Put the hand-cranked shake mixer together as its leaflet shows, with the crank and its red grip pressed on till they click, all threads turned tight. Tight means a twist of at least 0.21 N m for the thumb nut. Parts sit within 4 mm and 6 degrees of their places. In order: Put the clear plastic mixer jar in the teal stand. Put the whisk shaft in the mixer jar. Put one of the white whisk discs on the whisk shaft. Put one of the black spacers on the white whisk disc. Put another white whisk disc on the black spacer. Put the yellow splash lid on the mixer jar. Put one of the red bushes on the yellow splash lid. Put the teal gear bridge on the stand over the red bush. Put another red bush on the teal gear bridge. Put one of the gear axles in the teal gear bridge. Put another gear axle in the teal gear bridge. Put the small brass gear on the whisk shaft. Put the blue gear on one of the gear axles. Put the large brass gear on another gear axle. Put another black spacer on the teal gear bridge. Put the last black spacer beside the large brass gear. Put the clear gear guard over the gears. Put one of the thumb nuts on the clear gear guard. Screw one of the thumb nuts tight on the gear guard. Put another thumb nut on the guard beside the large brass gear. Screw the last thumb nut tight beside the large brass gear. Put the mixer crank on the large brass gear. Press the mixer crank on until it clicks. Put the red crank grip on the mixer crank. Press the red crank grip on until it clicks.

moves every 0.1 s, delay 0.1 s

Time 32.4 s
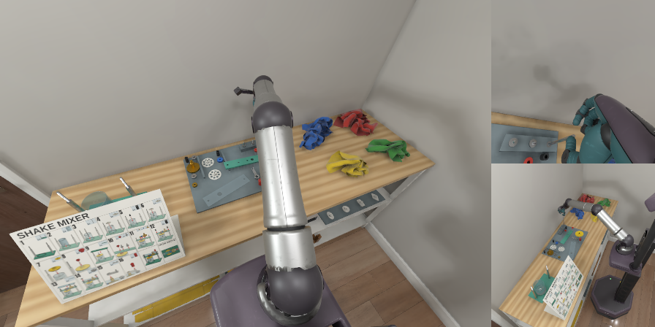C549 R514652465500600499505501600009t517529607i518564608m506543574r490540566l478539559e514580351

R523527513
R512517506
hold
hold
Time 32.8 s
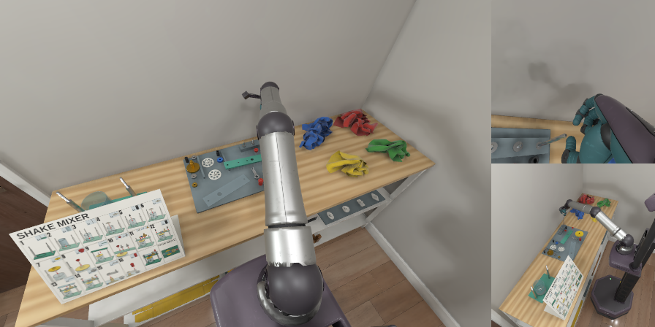C549 R520659468500600500510500600009t517529607i518564608m506543574r490540566l478539559e516587354

R501500499500501500500
hold
hold
hold
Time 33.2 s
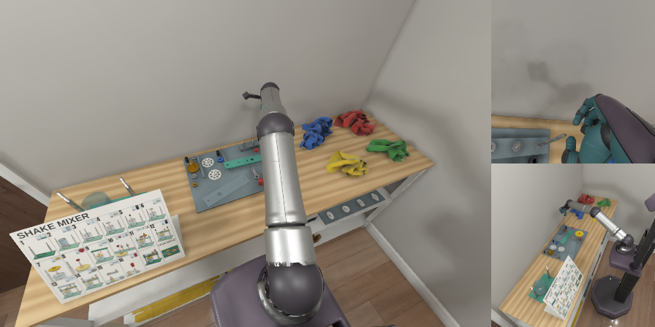C549 R520659468500600500510500599009t517529607i518564608m506543574r490540566l478539559e516588354

R499507498
R499515498501500500500
R499522498
R499523498
R500518498
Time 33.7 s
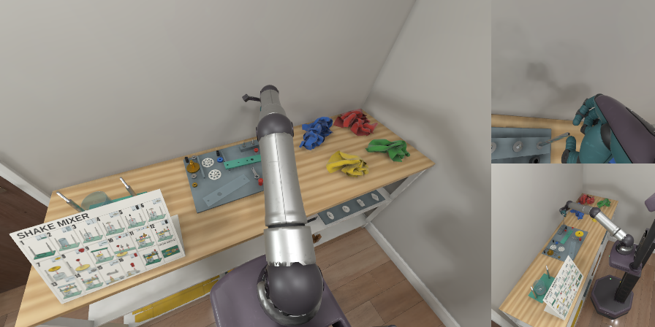C549 R520664468500600500510500599009t517529607i518564608m506543574r490540566l478539559e516590355

R500511498t500505500i500495500
R500506499
Ri500494500
Ri501494500
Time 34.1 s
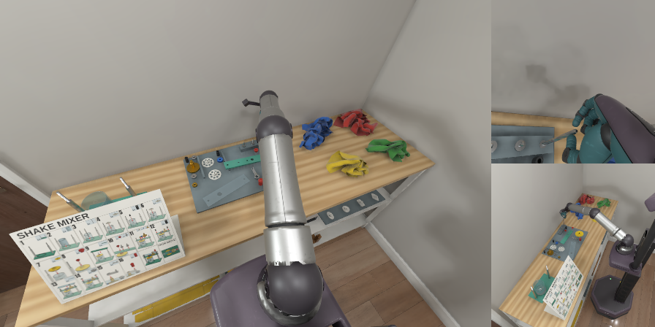C549 R519668468500600500510500599003t517534607i518560608m506543574r490540566l478539559e516591355

Rt500501500i501494500
Rt500502499i501494499
Rt500500499i500497499
Rt500501498i500498498m500500499
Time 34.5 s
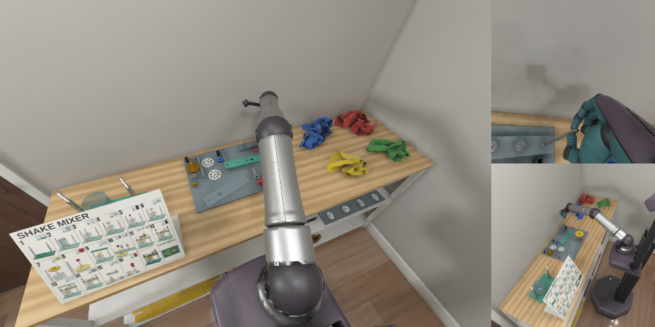C549 R519668468500600500510500599000t517535607i519555609m506543574r490540566l478539559e516591355

Rt501504497i501496497m500500497r500500497l501500498
Rt501506497i501495497m500500497
R500497498t501505498m500500497r500500497l501500497
R500490498t500506498i501494497m500500497r500500497
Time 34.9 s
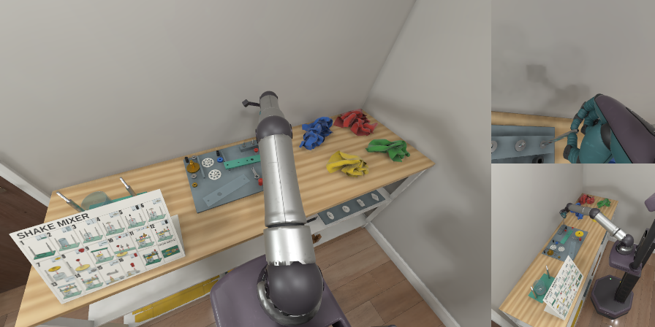C549 R519668468500600500510500599000t518535606i519554608m506544571r490540563l479539557e516591355

R500481498m500500497l501500498
R500470499m500500497r500500497l500500498
R500465499i501493497m500500497l500500498
R500471499m500500497r500500497l500500498
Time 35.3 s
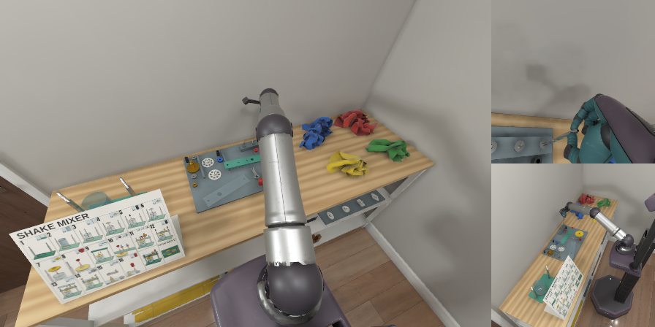C549 R519663468500600500510500599000t517535606i519554608m506544567r491540560l479539555e516588354

hold
Rt501506497m500501497r499501498l500501498
hold
hold
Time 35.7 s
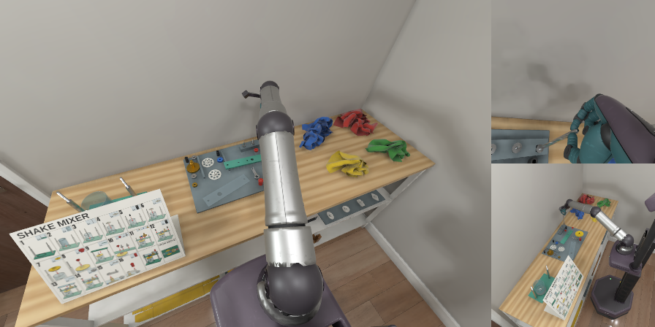C549 R519657468500600500510500599000t517535606i519553609m506544564r490541558l479540552e516586354

Rr500501499l500501499
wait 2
R500499498r500502499
R499499498
hold
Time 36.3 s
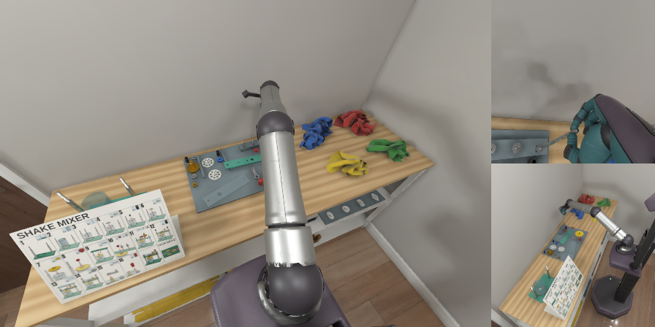C549 R519657468500600500510500599000t517535606i519553609m506545563r490543556l478541551e516586353

R499499498
hold
hold
R491490493500498500500
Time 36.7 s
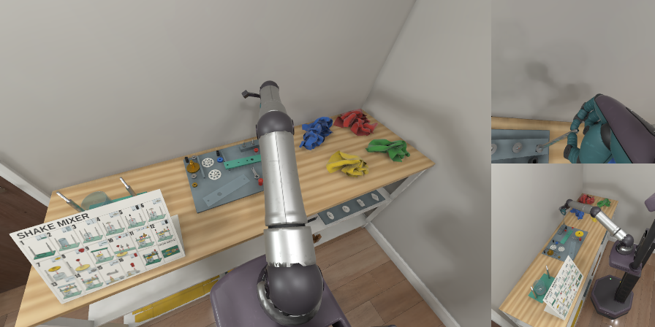C549 R519657468500600500510500599000t517535606i519553609m506545563r490543556l478541551e516586353

R480481486500495500500
R464475476501492500500
R453475468501490500500
R444477463501489500500
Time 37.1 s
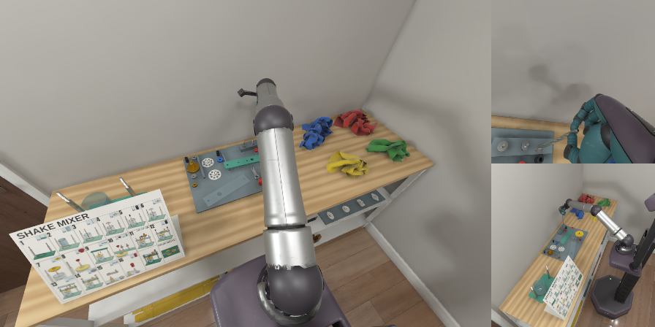C549 R510651463500600501504499600000t517535606i519553609m506545563r490543556l478541551e512576348

R440479460500488500500
R438481459500488500500
R438483459500488500500
R438485459500488500500
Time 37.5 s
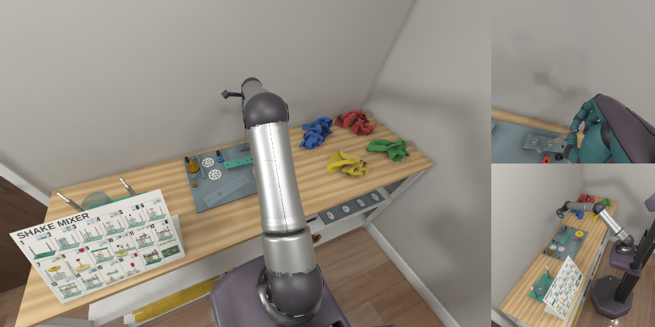C549 R491645451500600502491498600000t517535606i519553609m506545563r490543556l478541551e506564339

R437486458500487499500
R437486459501487499500
R437487459501487500500
R438487459501488500500
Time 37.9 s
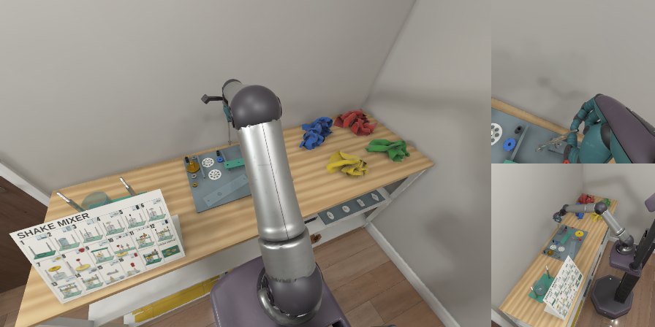C549 R471641438501600503477497597000t517535606i519553609m506545563r490543556l478541551e500556331

R438488458500488500500
R438489458500488500500e479489476
R438489458500488500500t501506498i502493495l500501500
R438490459501488501500
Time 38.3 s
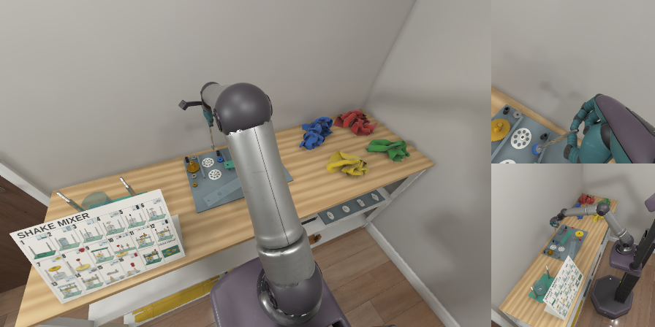C549 R452638425500600503465497593000t518535606i519553609m506545563r490543556l478542551e494552323

R438490459501488501500
R438490459501488501500
R438491459500488500500
R438491459500487500500
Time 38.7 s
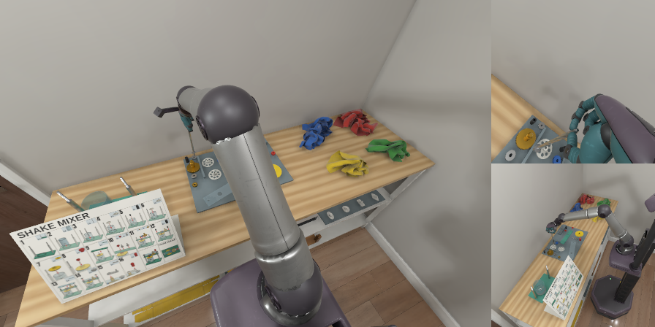C549 R432635413499600504453496588000t518535606i521553608m506545563r490543556l478542551e489550316

R438492459500487500500
R438492459501488501500
R438493458501488501500
R437493458501488501500
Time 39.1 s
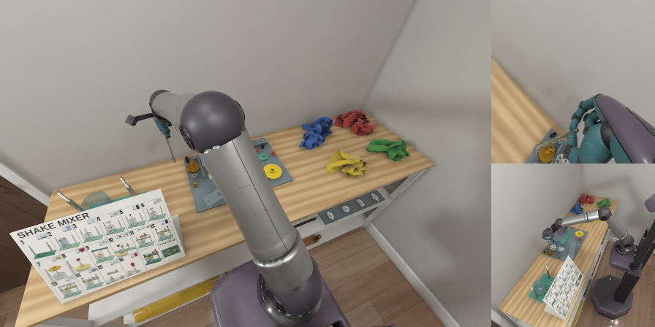C549 R412633400499600505441495581000t518535606i521553608m506545563r490543556l478542551e483550312

R437493458501488501500
R437493459501488501500
R438494459501488500500
R439495459501488500500
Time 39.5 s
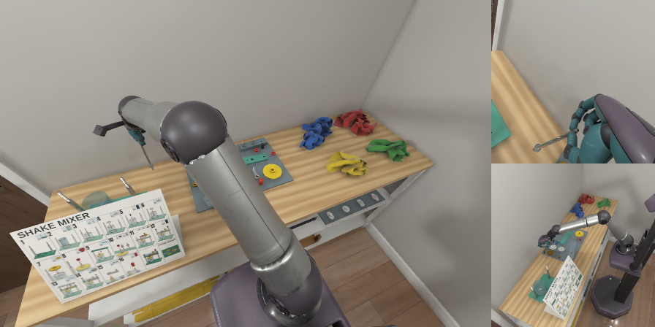C549 R392631387498600506431494572000t518535606i521553608m506545563r490543556l478542551e476553309

R438496459501488501500
R438497458500487501500
R438498458501487501500
R438499459501488501500
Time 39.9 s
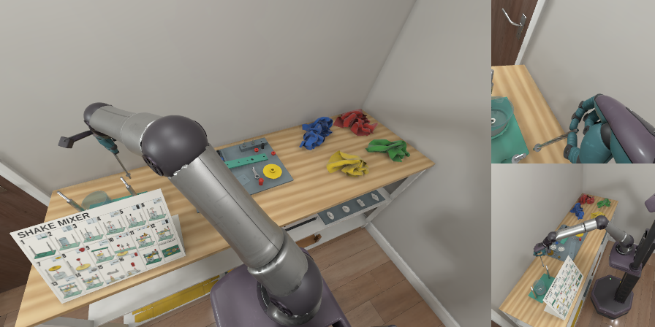C549 R372630374497600506422494562000t518535606i521553608m506545563r490543556l478542551e468559307

R438501459501488501500
R438504459500488501500
R441510460500488501500
R455523469501490501500
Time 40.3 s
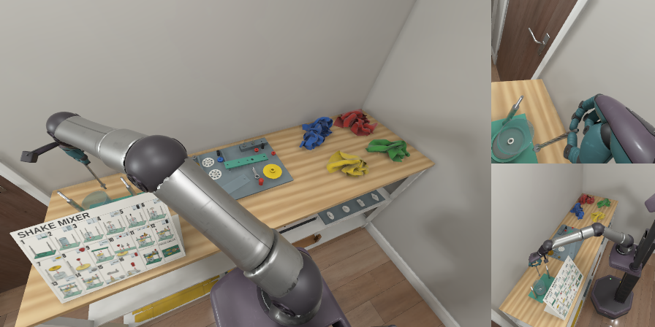C549 R352632362495600506415493551000t518535606i521553608m506545563r490543556l478542551e458569306

R470538478501493501500
R485550488
R494555495500498501500
R499552498t502506497
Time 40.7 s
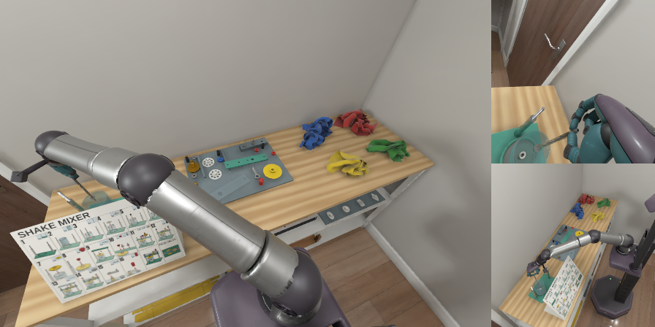C549 R344645357495600506412492546000t518535606i521553608m506545563r490543556l478542551e452579306

R501544499
R502529499
hold
hold
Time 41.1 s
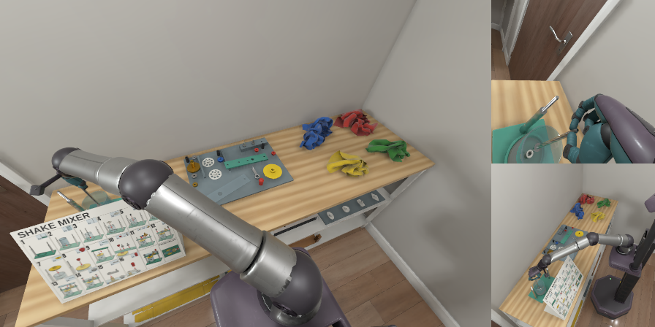C549 R344657357494600506411492546000t518535606i521553608m506545563r490543556l478542551e450582307

hold
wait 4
R503498500
hold
hold
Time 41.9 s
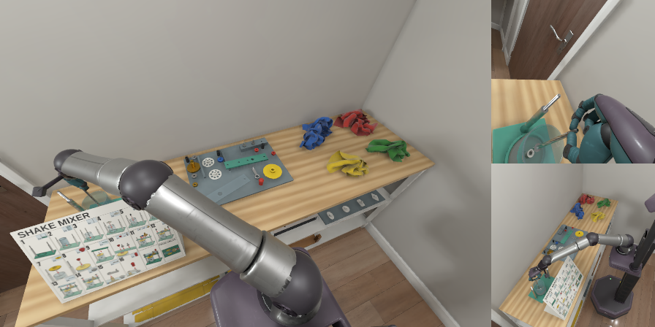C549 R344657357494600506411492546000t518535606i521553608m506545563r490543556l478542551e450582307

hold
hold
R504503496502500499500
R506507492503500499500
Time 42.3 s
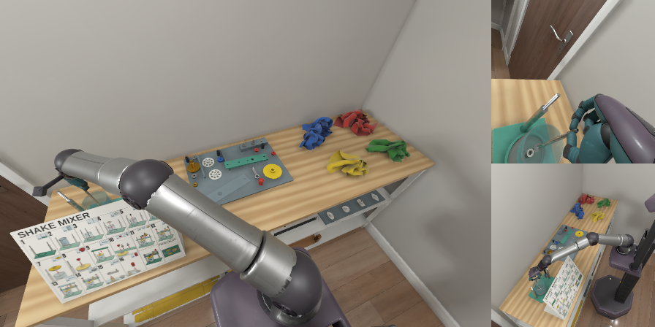C549 R344658357494600507411492546000t519535606i521553608m506545563r490543556l478542551e450582307

R506509491503500499500
R504509493
R503509497
R502510499
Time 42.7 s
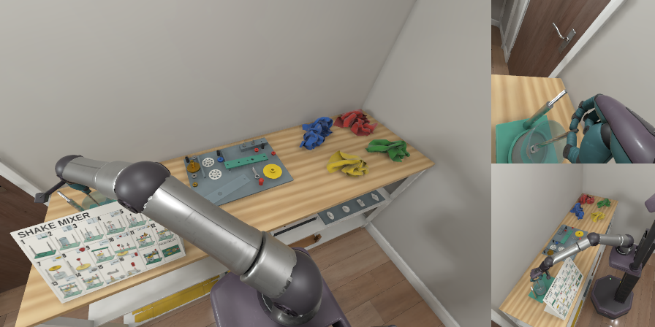C549 R345661355495599509411492545000t519535606i521553608m506545563r490543556l478542551e450581305

R502513500
R502514499
R502511499
hold
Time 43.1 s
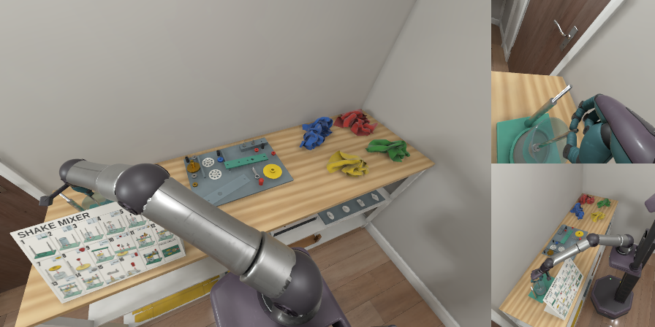C549 R345665355495599509411492546000t519535606i521553608m506545563r490543556l478542551e449583305

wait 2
R501499499
hold
Rt501504498i499494496
Rt501501500i500498499
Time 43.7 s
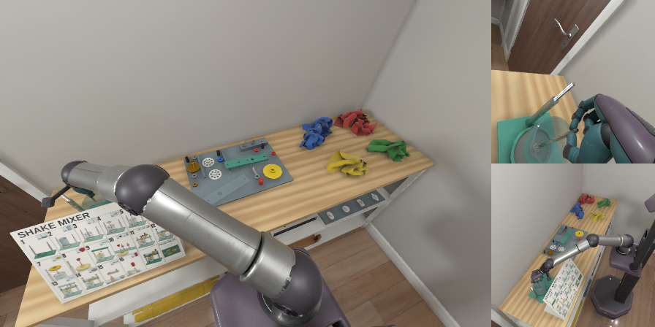C549 R345666355495599509411492546000t519535606i521553608m506545563r490543556l478542551e449584305

R502497500t500499500i500501500
R502496500t500497500i501503500
R502494500t500496500i501504500
R502486499
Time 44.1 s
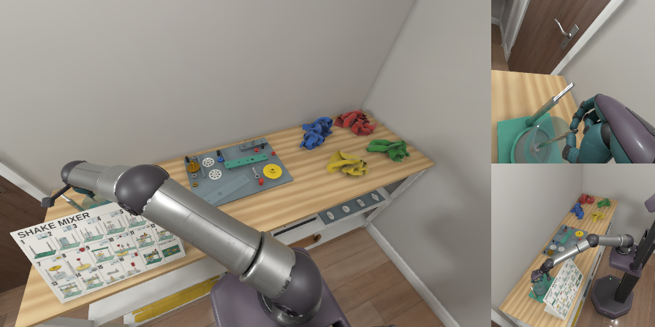C549 R345666355495599509411492546002t519533606i520555608m506545563r490543556l478542551e449583305

R502479499t499501500i499505500m500499505r500499502l500500502
R501480499m500500506r500498506l501498505
R501487499m500500506r500498504l501496505
Ri498500500m500500506r500497504l501498505
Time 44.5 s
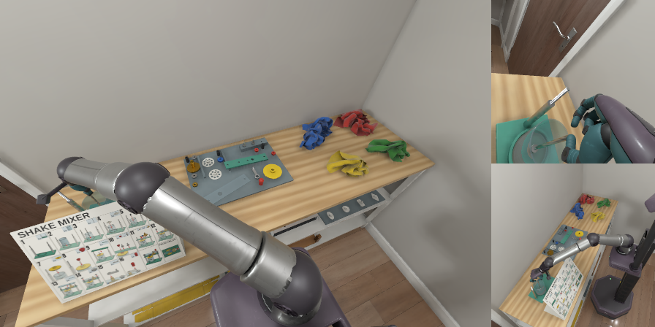C549 R345660355495599509411492546005t518532607i519561608m506544568r490542560l478541554e450581305

Rm500499505r500498504l500500503
Rl500500503
hold
Rr500500501
